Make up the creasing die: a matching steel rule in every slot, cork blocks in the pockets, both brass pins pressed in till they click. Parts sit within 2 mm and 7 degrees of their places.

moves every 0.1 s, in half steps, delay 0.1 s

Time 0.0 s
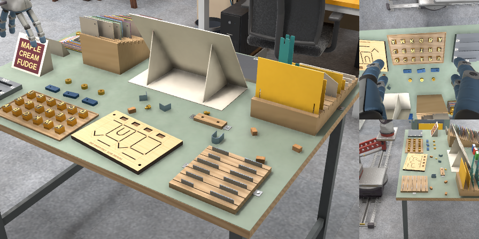C532 R374655635501600501419500558126t518426647i518574647m482574647r482426647e289565603

hold
B500497498
B500491495
B501481489
B501471483
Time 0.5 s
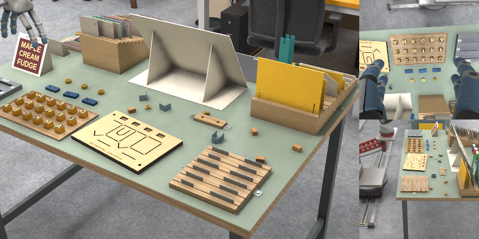C532 R377655632501600500419500559126t518426647i518574647m482574647r482426647e291565602

B501462478
B502455473
B504448469
B506442466
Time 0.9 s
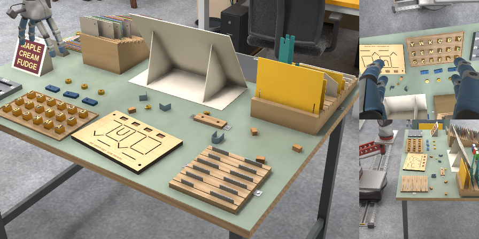C532 R397655613501600500424500565126t518426647i518574647m482574647r482426647e307565590

B507437463
B509433461
B512432460
B515432460
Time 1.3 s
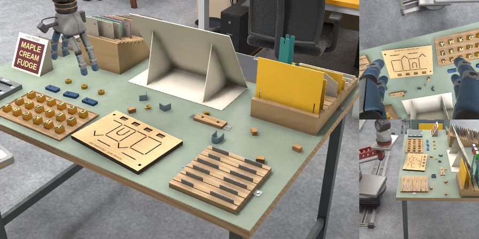C532 R428655582501600501431500573126t518426647i518574647m482574647r482426647e335565570

B516433460
B517435461
B518439463
B518444466
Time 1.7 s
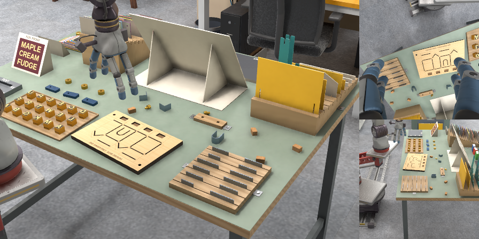C532 R458655548501600501441500580126t518426647i518574647m482574647r482426647e365564546

B518451469
B517458473
B514466478
B512474483
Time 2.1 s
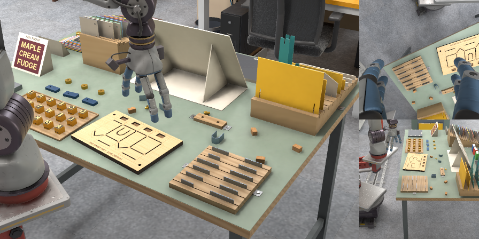C532 R480655522501600501448500585126t518426647i518574647m482574647r482426647e388565528

B508483488
B504491494
hold
hold
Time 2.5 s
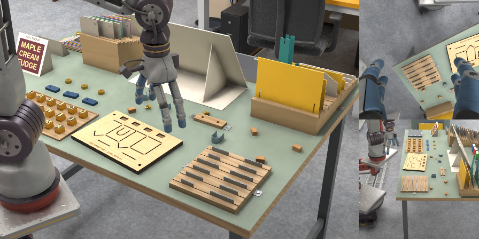C532 R487655514501600500450500587126t518426647i518574647m482574647r482426647e396565520

hold
hold
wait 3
Re497506501
R500498500e496512503
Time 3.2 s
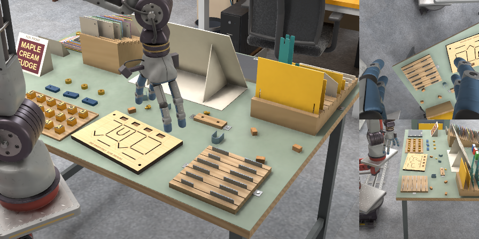C532 R486655514501600500450500587126t518426647i518574647m482574647r482426647e396565520

Re495516504
Re495516504
Re495520504
Re494522506
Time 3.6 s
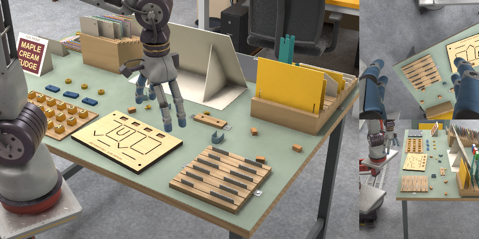C532 R487655514501600500450500587126t518426647i518574647m482574647r482426647e396567521

Re494526506
Re494528506
Re494532506
Re494534506
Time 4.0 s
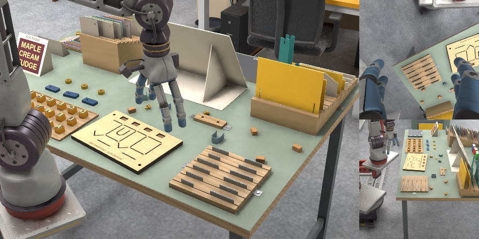C532 R487655514501600500450500587126t518426647i518574647m482574647r482426647e394573522

Re494536506
Re496538507
Re496540507
Re497542505
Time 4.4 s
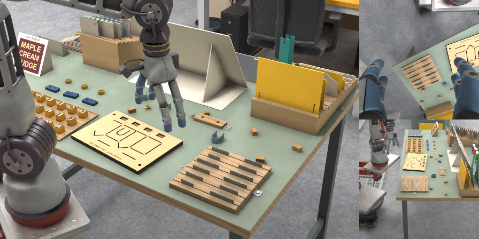C532 R486655514501600500450500587126t518426647i518574647m482574647r482426647e393580524

R500498500e499542506
Re500542504
Re502542505
Re503542504
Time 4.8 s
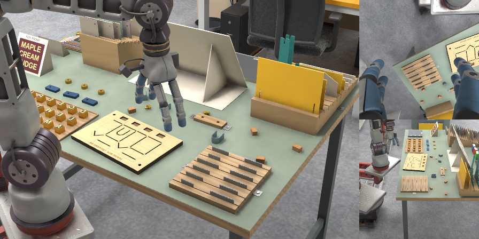C532 R486655514501600500450500587126t518426647i518574647m482574647r482426647e392589525

Re503542504
Re504542502
Re505542503
Re506542501
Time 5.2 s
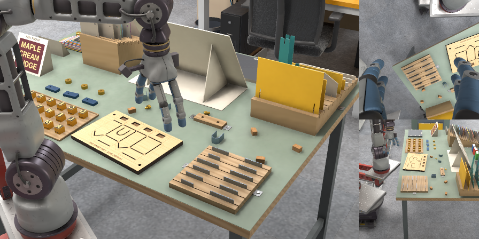C532 R486655514501600500450500587126t518426647i518574647m482574647r482426647e393599526

R503500499e506542501
Re509542500
Re509542500
Re508542498
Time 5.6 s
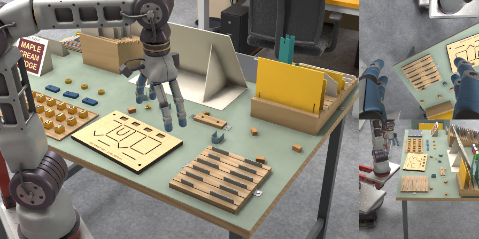C532 R487655514501600500450500587126t518426647i518574647m482574647r482426647e394608526

Re510542499
Re511542497
Re511542497
Re511542497
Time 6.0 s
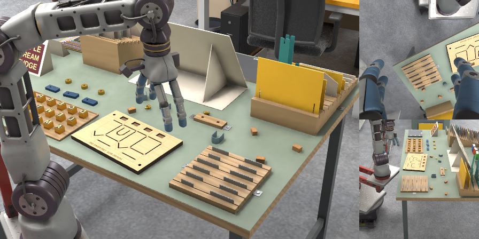C532 R487655514501600500450500587126t518426647i518574647m482574647r482426647e396617525

R500502500e514542496
Re515542494
Re516540495
Re515534494
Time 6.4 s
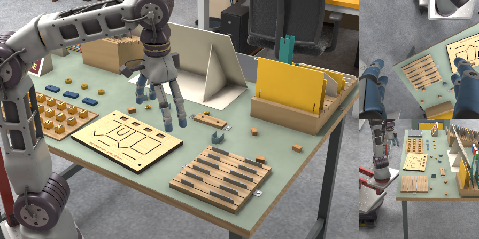C532 R486655514501600500450500587126t518426647i518574647m482574647r482426647e399626524

Re514530496
Re512524495
Re509522496
Re508518498
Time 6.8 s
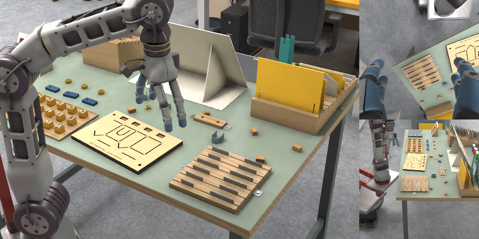C532 R486655514501600500450500587126t518426647i518574647m482574647r482426647e401632523

Re508516498
R500502500
Re505510498
R500502500
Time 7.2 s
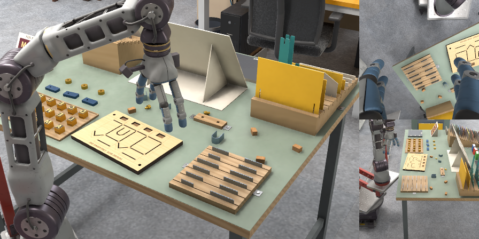C532 R486655514501600500450500587126t518426647i518574647m482574647r482426647e403636523

hold
hold
hold
R500506513t500503500i500497500m500497500r500503500
R500514530t500507500i500494500m500494500r500506500
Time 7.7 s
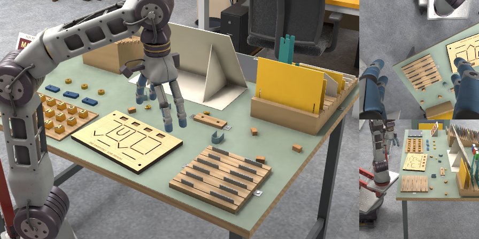C532 R487655514501600500450500587126t518426647i518574647m482574647r482426647e403637523

R502526556499498497500t500510500i500491500m500491500r500509500
R502536576498496495500t500510500i500490500m500490500r500510500
R501542590498496495500t500509500i500489500m500489500r500511500
R501544594501496494500t500507500i500489500m500489500r500511500
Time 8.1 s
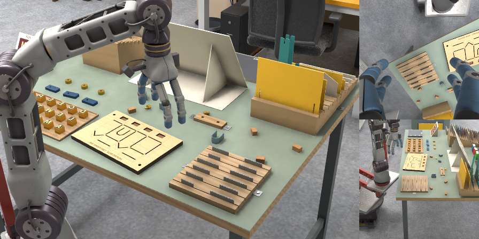C532 R487660525502600499449502586113t518436647i518564647m482564647r482435647e399636523

R503544595501496494500t500505500i500489500m500489500r500511500
R503544595501496494500t500505500i500489500m500489500r500511500
R502544597503494495500t500506500i500489500m500489500r500511500
R500544596503494495500t500507500i500489500m500489500r500511500
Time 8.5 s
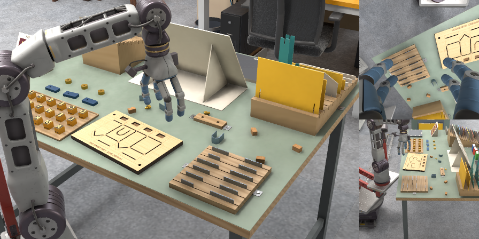C532 R487670545507600499447504585092t518444647i518552647m482552647r482448647e397637522

R501544594503496495500t500508500i500489500m500489500r500511500
R503544595505496496500t500508500i500489500m500489500r500511500
R503546595505494496500t500509500i500488500m500488500r500512500
R503546595503494495500t500509500i500488500m500488500r500512500
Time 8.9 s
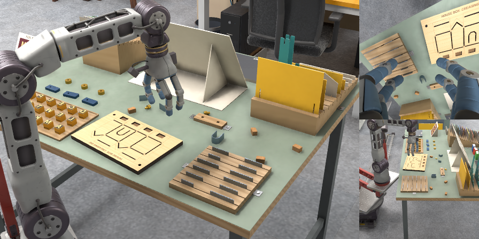C532 R487679566510599501444505583070t518453647i518539647m482539647r482461647e399636523

R501544594505494496500t500509500i500488500m500488500r500512500
R503544595505494496500t500509500i500488500m500488500r500512500
R501544594505496496500t500510500i500488500m500488500r500512500
R501546594506496497500t500511500i500488500m500488500r500512500
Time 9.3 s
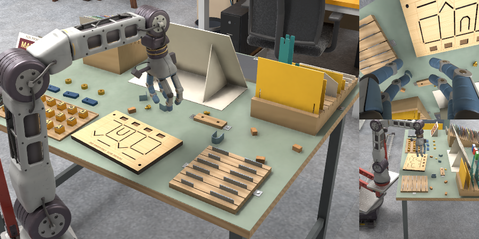C532 R488689586513599503440505580046t518464647i518525647m482525647r482475647e405637527

R502544592507494495500t500511499i500494499m500494499r500506499
R504544593507494495500t500511499i500494499m500494499r500506499
R503544595506494497500t500511500
R503544595505494498500t500503499i500494498m500494498r500506498
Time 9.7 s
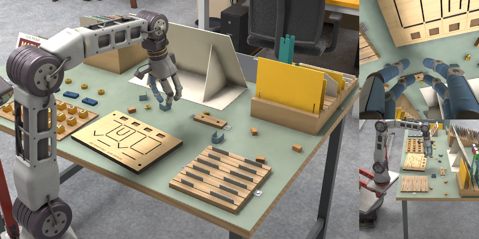C532 R488698607516598508438504578022t518477646i518515647m482515647r482485647e412638535

R501544594506494497500t500514494i500476489m500476489r500524489
R502544592508494498500t500501500i500500501m500500501r500500501
R503542591508494498500t500502501
R503540586507494499500t500498503m500507503r500493503
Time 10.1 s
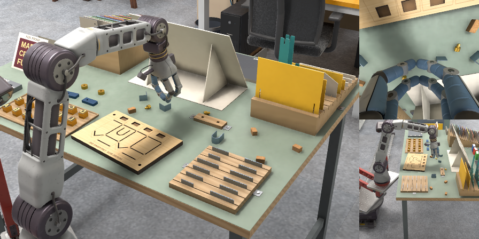C532 R488708627517598512435502576000t518488644i518501642m482506644r482494644e419641546

R501530564505496498500t500505498i500495497m500493496r500507496
R501520539t500502500i500502500m500502500r500498500
R500508516503498499500
R500502504t500498502i500506502
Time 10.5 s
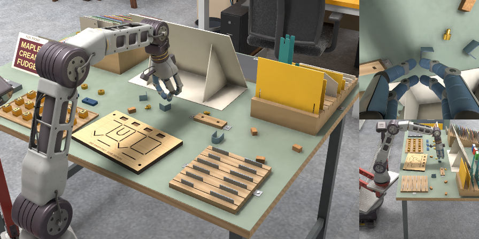C532 R489714641518597516432501574003t518489645i518507644m482507644r482493644e423644555

Rt500499501
hold
hold
R501508503500504500500
R504518505500508500500
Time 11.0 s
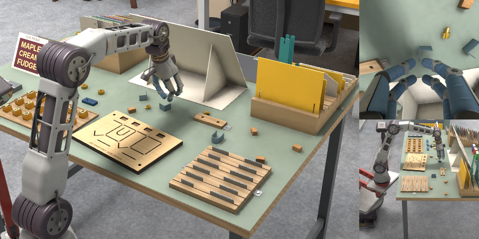C532 R489714642518597517432500573010t518487647i518513646m482513646r482487646e423644555

R503532504500508500500
R502538501
R500530500
R500516500t500502500i500499500m500499500r500501500
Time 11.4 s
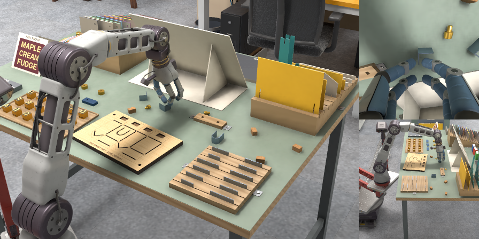C532 R489720642518597516435500576010t518487647i518513646m482513646r482487646e424645557

Rt500505500i500496500m500496500r500504500
R500502500
Rt500505500i500496500m500495500r500505500
Rt500505500i500495500m500495500r500505500
